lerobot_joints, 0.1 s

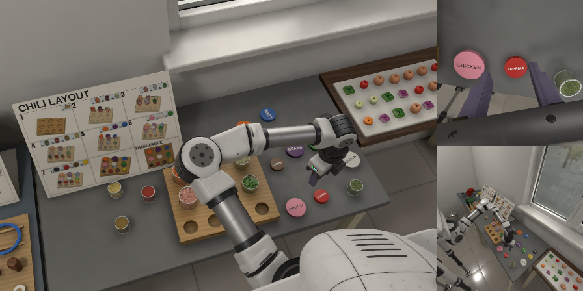R joints -24 109 89 121 73 82 62, 561 -252 95, 0 1 -100, 38 -93 -1, 48. Torso joints 567. Base. Camera 109 241 1165, 50 -20 -84, -33 -94 3
{"j1.pos": -23.8, "j2.pos": 108.6, "j3.pos": 89.0, "j4.pos": 121.1, "j5.pos": 73.4, "j6.pos": 81.8, "j7.pos": 61.6, "grip.pos": 44, "t1.pos": 566.9, "forward.pos": 0.0, "left.pos": 0.0, "turn_left.pos": 0.0}

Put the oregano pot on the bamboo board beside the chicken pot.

{"j1.pos": -14.6, "j2.pos": 108.2, "j3.pos": 91.5, "j4.pos": 117.4, "j5.pos": 74.5, "j6.pos": 80.7, "j7.pos": 56.6, "grip.pos": 44, "t1.pos": 566.8, "forward.pos": -0.1, "left.pos": 0.2, "turn_left.pos": 0.0}
